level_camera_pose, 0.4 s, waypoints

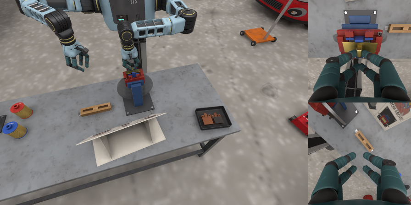R -361 516 564, 0 100 -2, -41 -2 -91, 15, tips 18 -16 131, 19 16 131, -19 15 131, -19 -15 131. L -125 586 644, -1 100 9, -96 2 -26, 5, tips 18 10 130, 19 -11 130, -19 -5 130, -19 4 130. Base. Camera 883, 1 83 56, 100 -1 0
R410629391500600498459498409015t500500500i500500500m500500500r500500500 L469647411499600509404502474005t500500500i500500500m500500500r500500500 B500500500

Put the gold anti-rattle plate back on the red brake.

Rm500499500 L469648411490598519403495474000t500471482i501544462m500538464r500462464
